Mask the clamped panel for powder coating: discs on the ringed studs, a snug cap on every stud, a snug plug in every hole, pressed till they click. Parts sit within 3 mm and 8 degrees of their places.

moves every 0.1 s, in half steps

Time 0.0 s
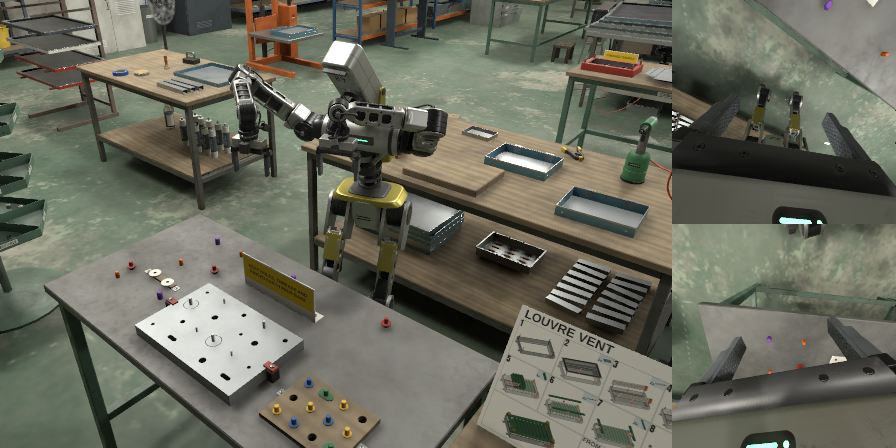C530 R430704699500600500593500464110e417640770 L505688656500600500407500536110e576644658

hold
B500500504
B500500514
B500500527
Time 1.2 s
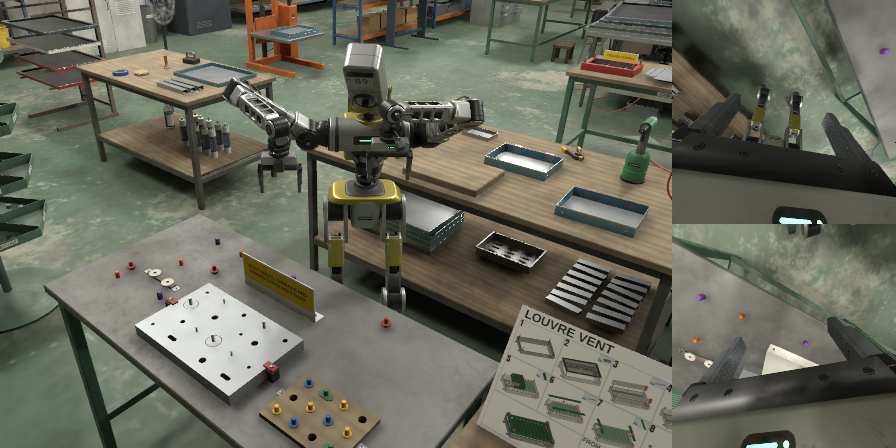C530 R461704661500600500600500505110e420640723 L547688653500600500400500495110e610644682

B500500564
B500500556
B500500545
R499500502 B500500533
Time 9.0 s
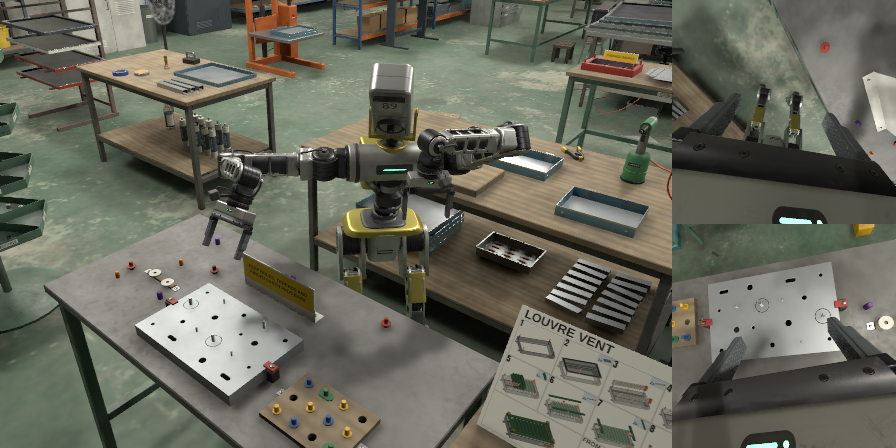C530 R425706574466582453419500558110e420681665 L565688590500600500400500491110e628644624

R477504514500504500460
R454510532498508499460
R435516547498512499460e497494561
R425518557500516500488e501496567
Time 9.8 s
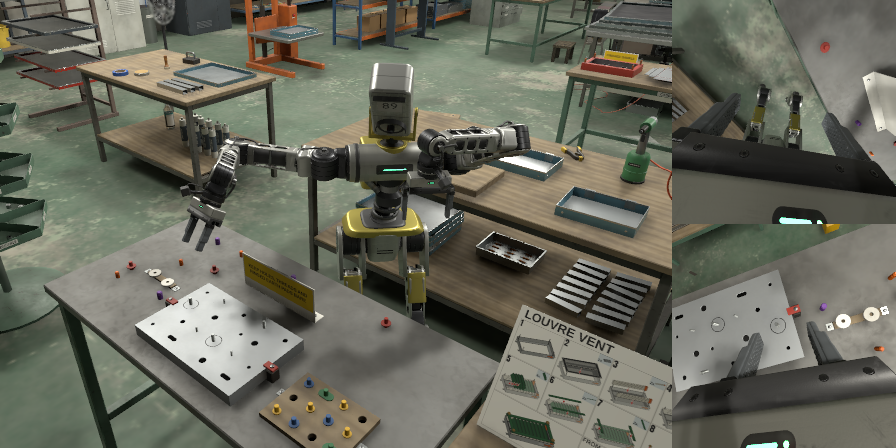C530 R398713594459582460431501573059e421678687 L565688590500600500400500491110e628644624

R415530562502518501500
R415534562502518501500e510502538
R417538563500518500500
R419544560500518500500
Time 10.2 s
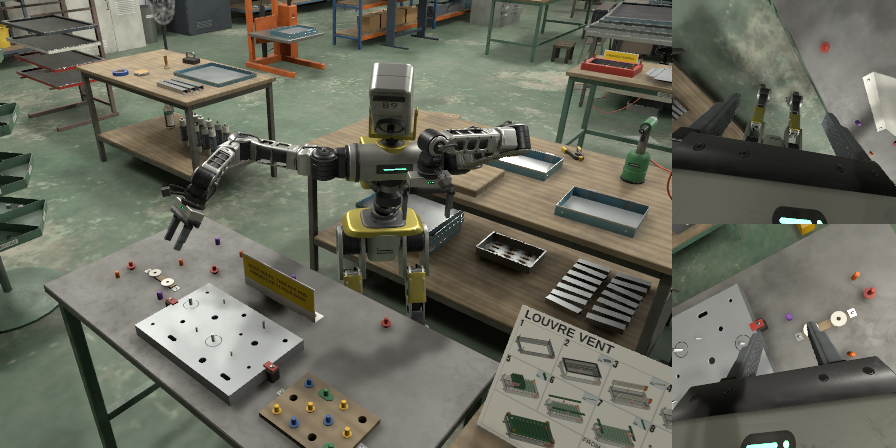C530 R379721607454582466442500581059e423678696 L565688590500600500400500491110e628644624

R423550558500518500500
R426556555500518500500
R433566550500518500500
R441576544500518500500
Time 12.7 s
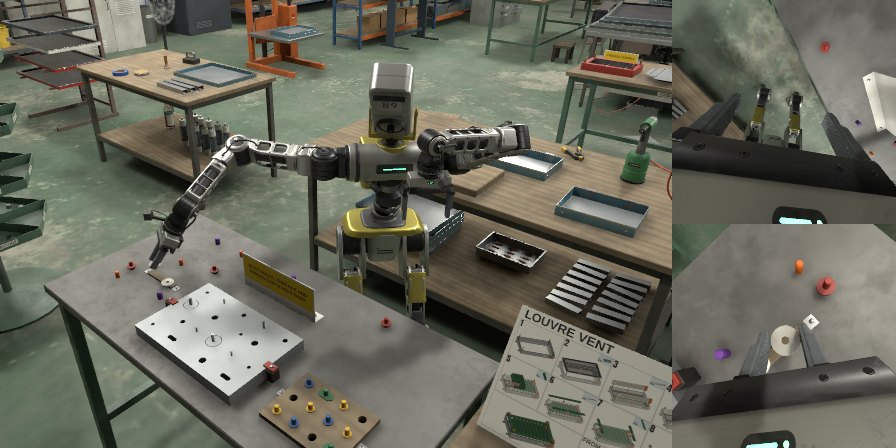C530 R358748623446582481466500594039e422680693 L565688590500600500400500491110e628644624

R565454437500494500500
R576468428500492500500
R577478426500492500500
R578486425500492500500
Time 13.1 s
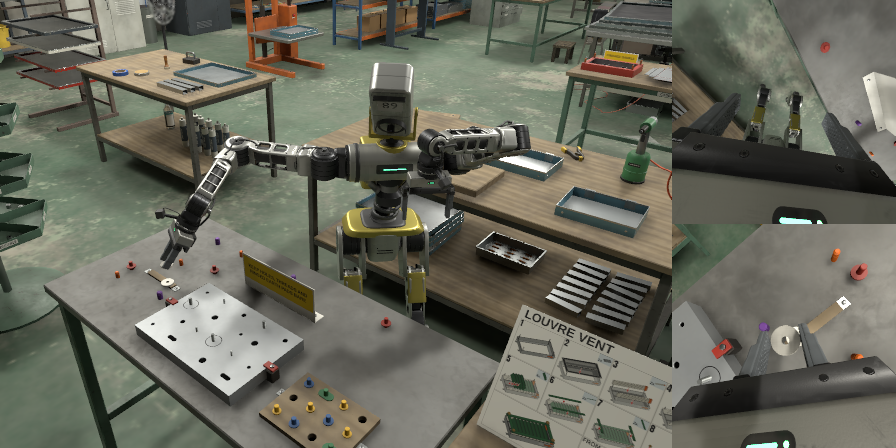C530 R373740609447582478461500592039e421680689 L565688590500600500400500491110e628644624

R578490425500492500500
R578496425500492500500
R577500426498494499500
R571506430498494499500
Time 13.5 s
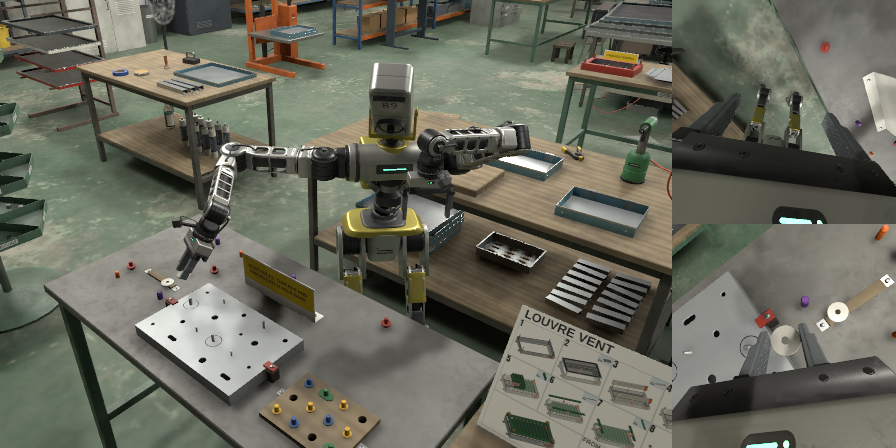C530 R390738592448582475456500590039e419681677 L565688590500600500400500491110e628644624

R565514437500492500500
R552526452
R536532468500496500500
R516522485
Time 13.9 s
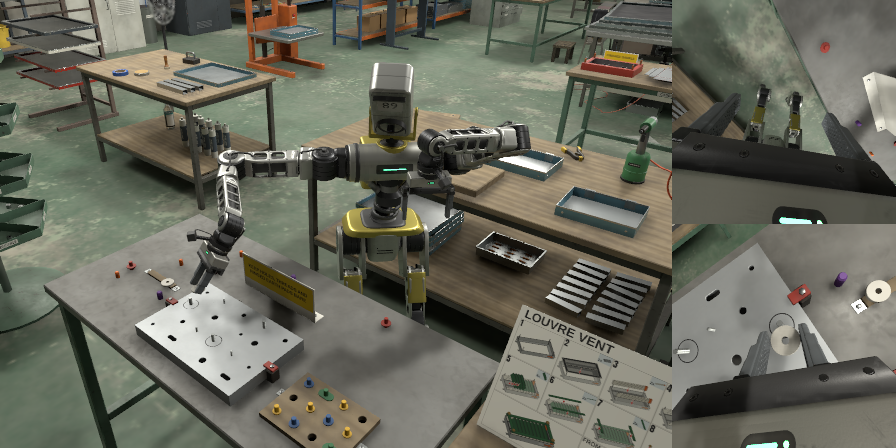C530 R402743582449582473452500588039e419683666 L565688590500600500400500491110e628644624

R504508495
hold
hold
R476500488
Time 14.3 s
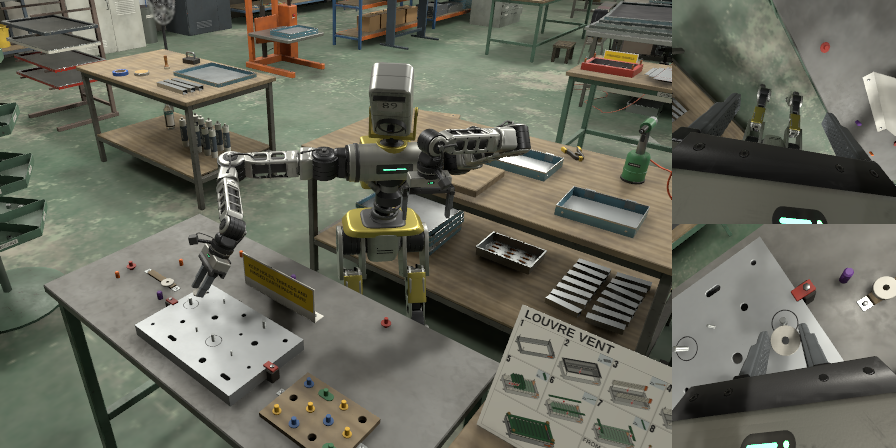C530 R402744581450582472452500588039e420683666 L565688590500600500400500491110e628644624

R459502478
R466506481
R484506491
R494508498
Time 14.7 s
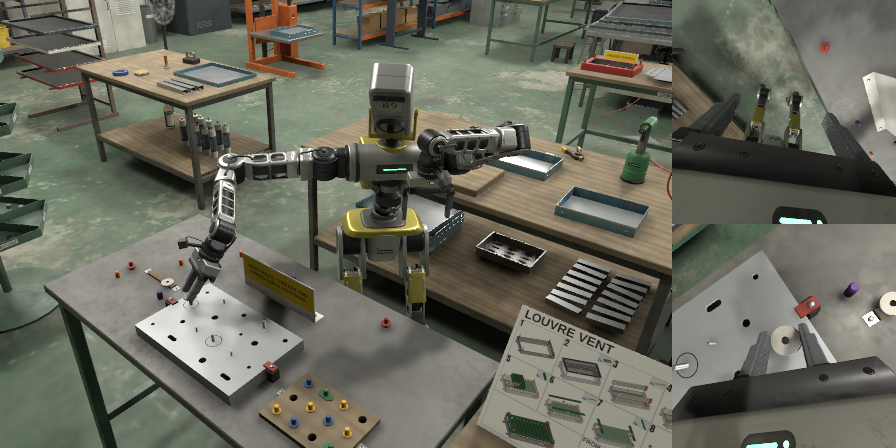C530 R396746577450582472452500588039e420684663 L565688590500600500400500491110e628644624

R499510502
R500514500
R500514500
R500508500
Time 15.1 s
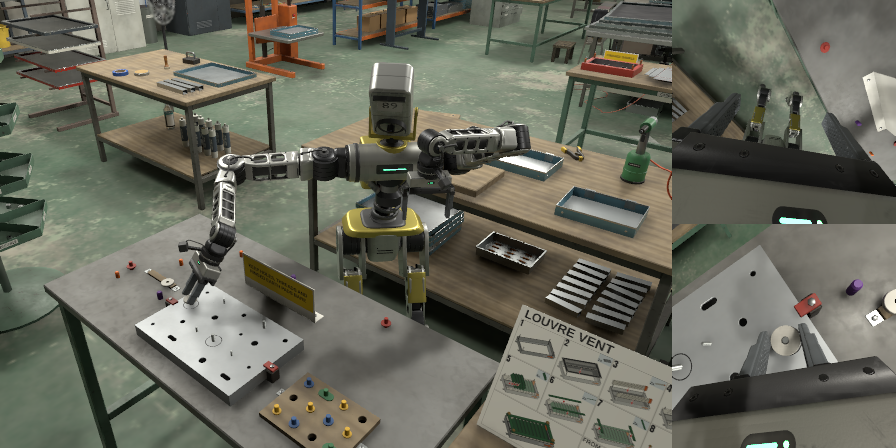C530 R396748577450582472452500588039e420684662 L565688590500600500400500491110e628644624

hold
hold
R500510500
R500518500
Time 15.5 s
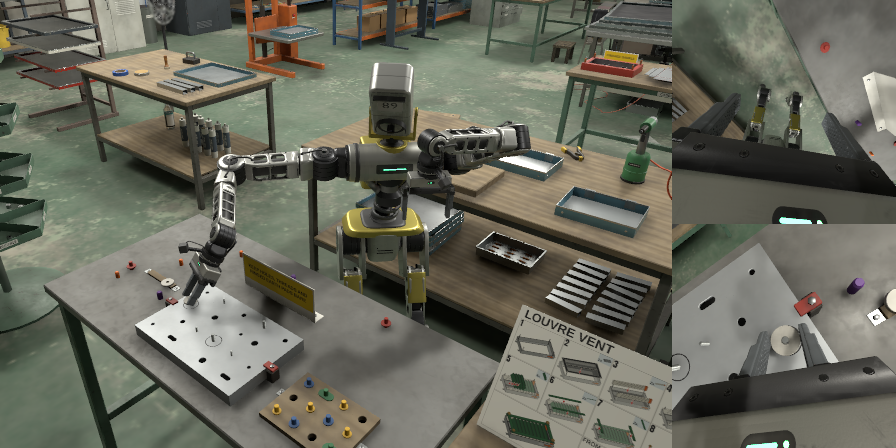C530 R396750577450582472452500588039e420685662 L565688590500600500400500491110e628644624

R500520500
R500514500500500500511
R500508500
hold
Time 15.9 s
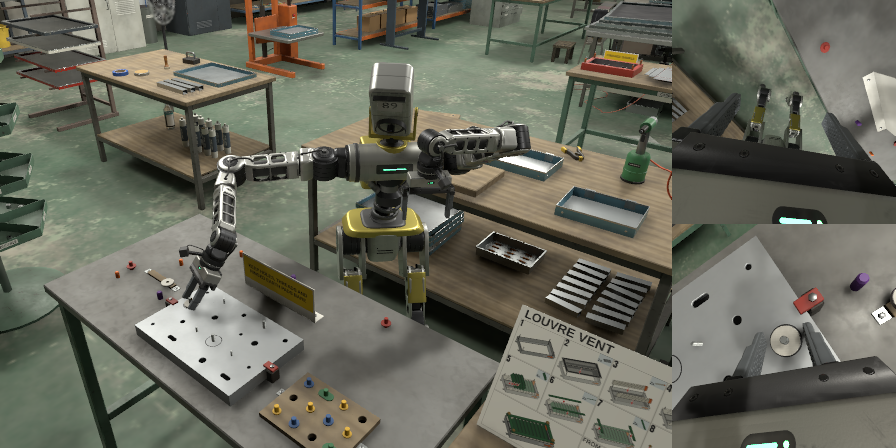C530 R396752577450582472452500588050e420685661 L565688590500600500400500491110e628644624

hold
R500494500
R500470500
R497446503500500500510
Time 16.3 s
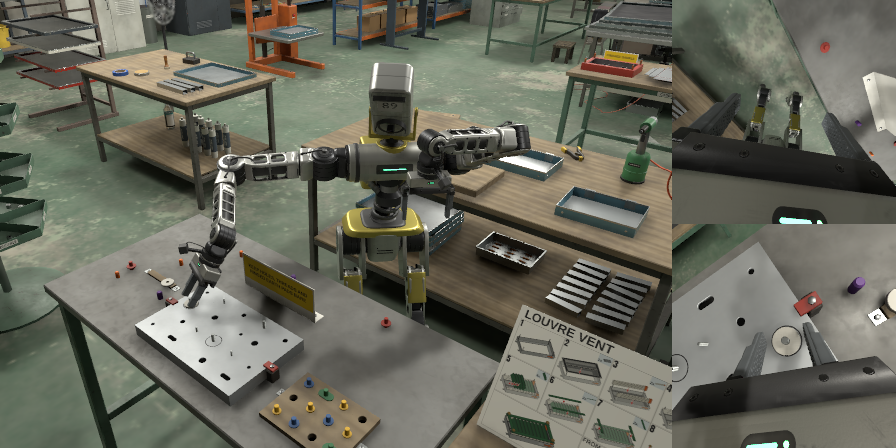C530 R396750577450582472452500588050e420685662 L565688590500600500400500491110e628644624

R482448524
R463464550
R447484571e497492571 Le502500501
R437502583
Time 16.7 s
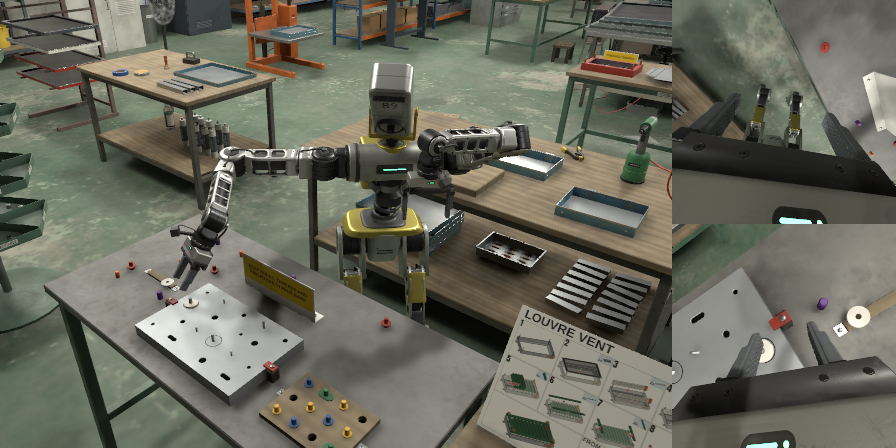C530 R387742589450582472452500588060e419682673 L565688590500600500400500491110e628644624

R434514586
R434522586
R439532580
R446542572
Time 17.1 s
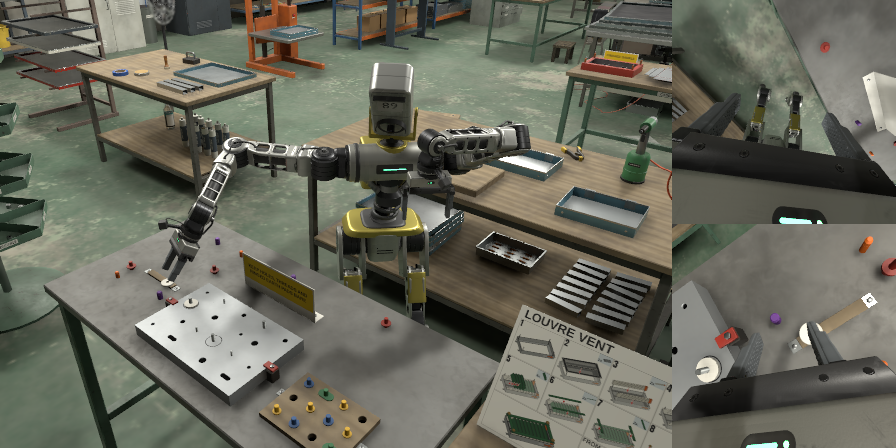C530 R373747607450582472452500588060e421680687 L565688590500600500400500491110e628644624

R460552553
R475554532e500506503
R491546513e498508493
R497532503e498504490
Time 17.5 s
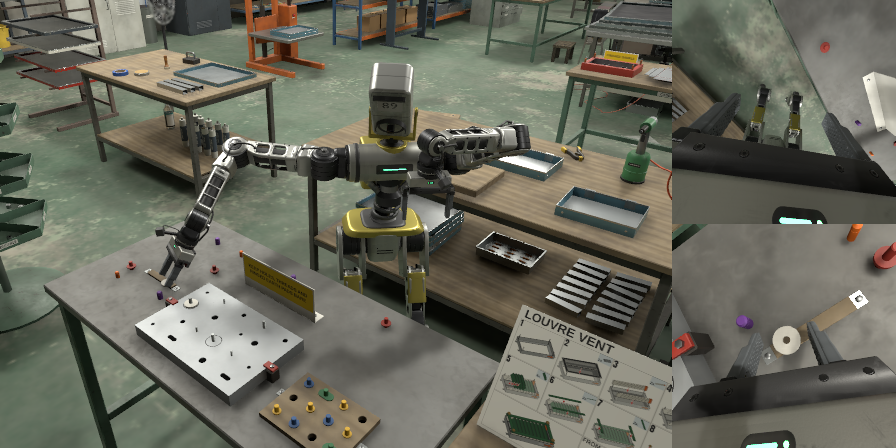C530 R368758613450582472452500588060e421680688 L565688590500600500400500491110e628644624

R500516500e498504493
R500504500
hold
hold
R500500500500500500460
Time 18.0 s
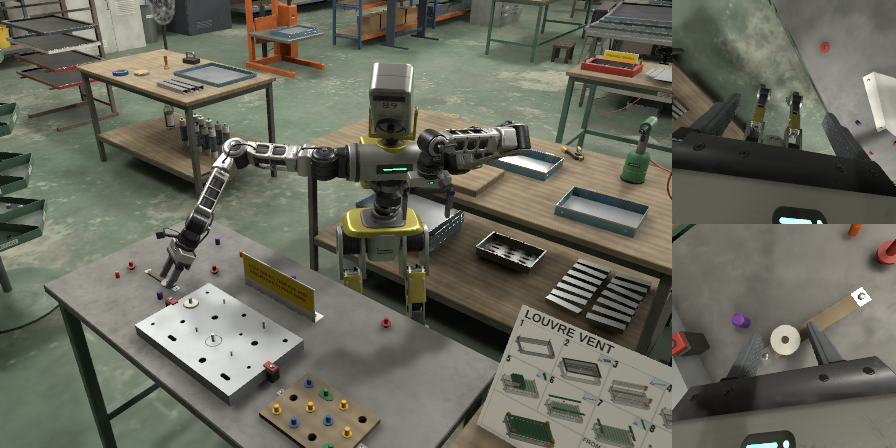C530 R368759613450582472452500588060e421681687 L565688590500600500400500491110e628644624

R500500500500500500460
R500500500500500500460
R500500500500500500490
R500496500500500500490
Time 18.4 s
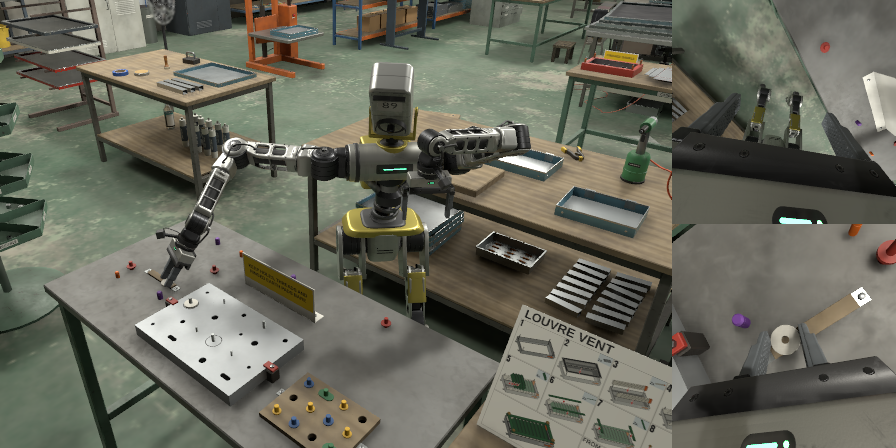C530 R368759613450582472452500588038e421681687 L565688590500600500400500491110e628644624

R500478500500500500490
R503458497500498500500
R512444486500494500500
R525440468500490500500
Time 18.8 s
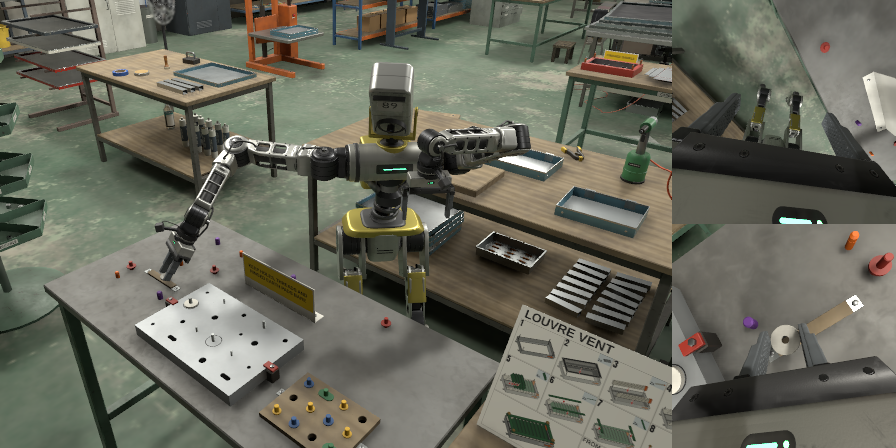C530 R369751612450582471450500587038e421679690 L565688590500600500400500491110e628644624

R541446446500486500500
R556456429500484500500
R565468419500484500500
R566476417500482500500
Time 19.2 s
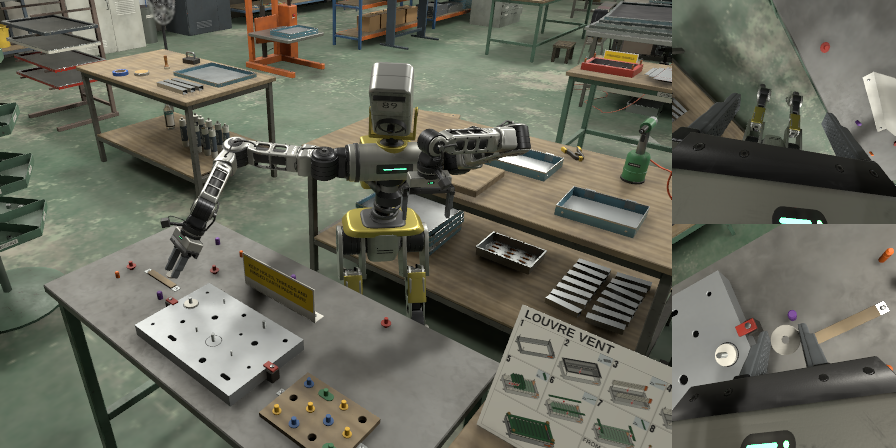C530 R379742600453582467442500581038e420679685 L565688590500600500400500491110e628644624

R568482416500482500500
R568486416500484500500
R568490416500484500500
R568492416500482500500
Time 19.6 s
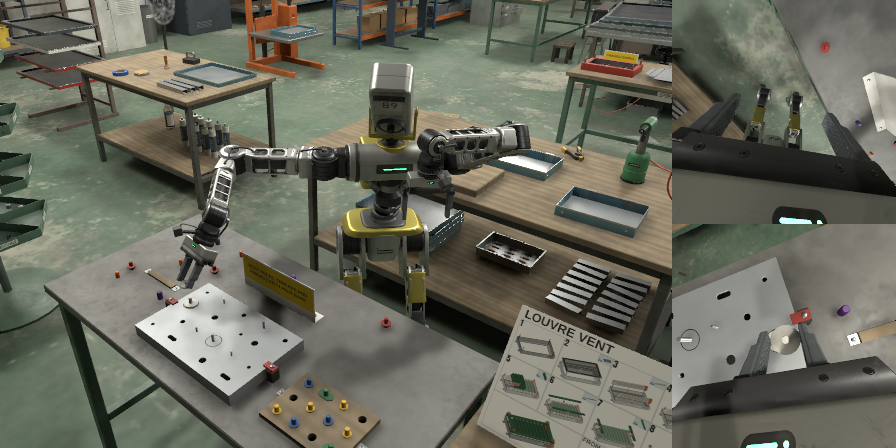C530 R395738579458582461431500572038e419682672 L565688590500600500400500491110e628644624

R568496416498482499500
R568498416498484499500
R570502415500484500500
R568504416500482500500
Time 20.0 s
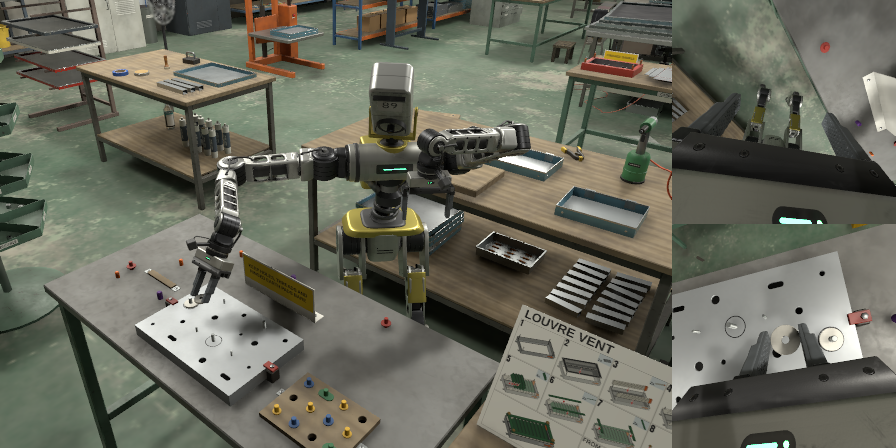C530 R408737563464582456423500564038e421685657 L565688590500600500400500491110e628644624

R562512422500484500500
R556518432499486502500e521508436
R544526449499488502500
R527530465498490499500
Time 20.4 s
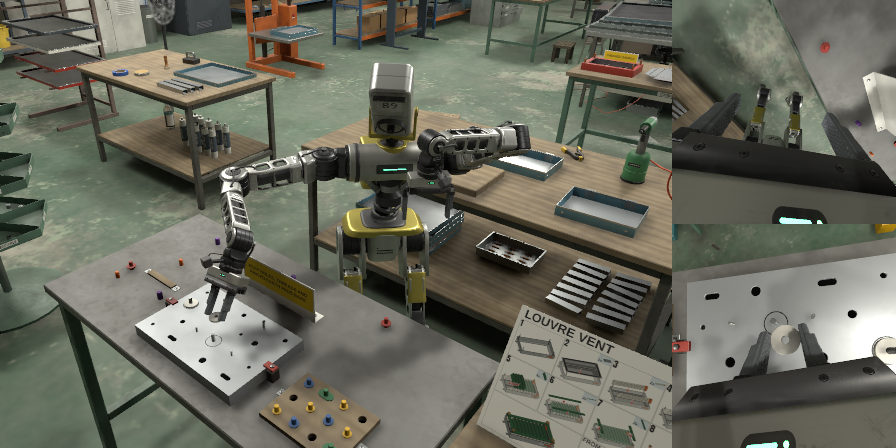C530 R423741546469582452416500554038e426687643 L565688590500600500400500491110e628644624

R514524483
R504510495500498500500
hold
hold
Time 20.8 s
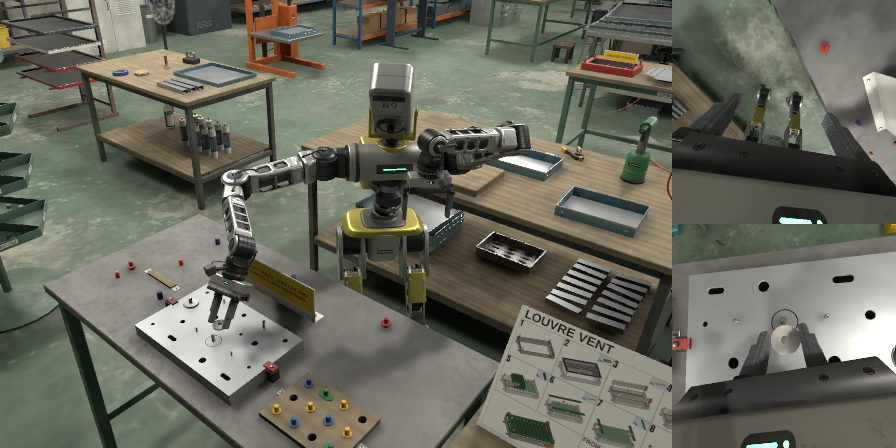C530 R424745544470582451414500552038e426688641 L565688590500600500400500491110e628644624

R486500480
R474502459
R480504465
R490504484
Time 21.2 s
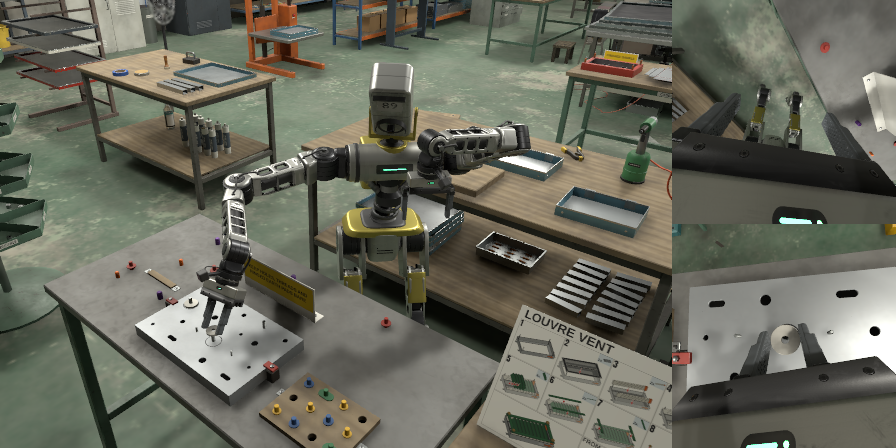C530 R421745538471582451414500552038e429689636 L565688590500600500400500491110e628644624

R497506497
R500510500
R500514500
R500514500
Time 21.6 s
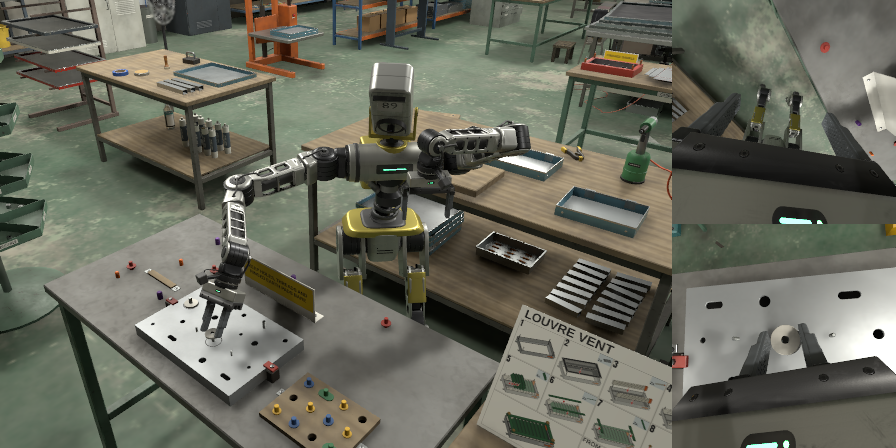C530 R420747538470582451414500552038e430690635 L565688590500600500400500491110e628644624

R500510500
hold
hold
hold
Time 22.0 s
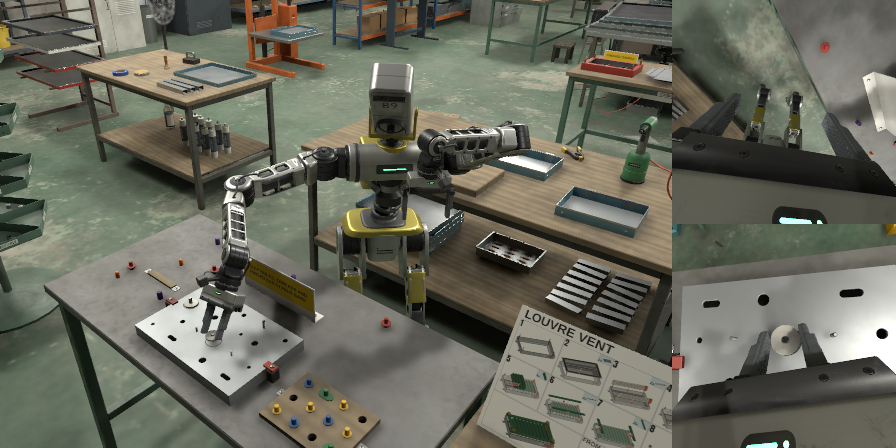C530 R420748537470582451414500552038e430690635 L565688590500600500400500491110e628644624

R500510500
R500518500
R500520500
R500514500500500500512
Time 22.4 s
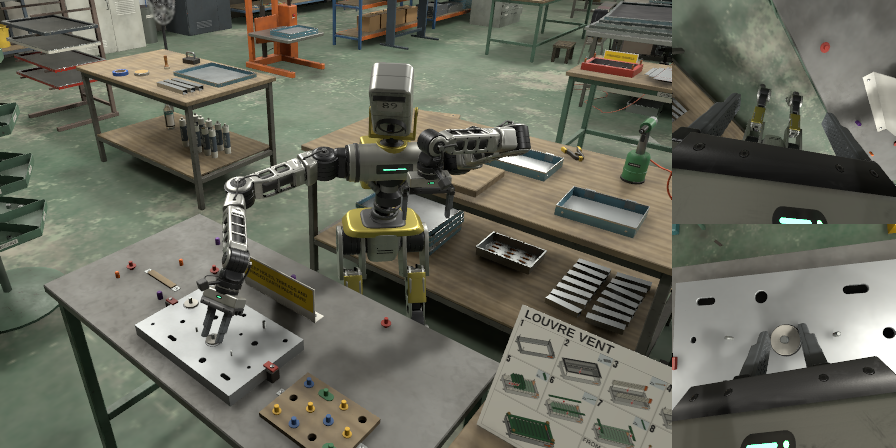C530 R420751537471582451414500552038e430691635 L565688590500600500400500491110e628644624

hold
R500502500
hold
R500496500
R500470500
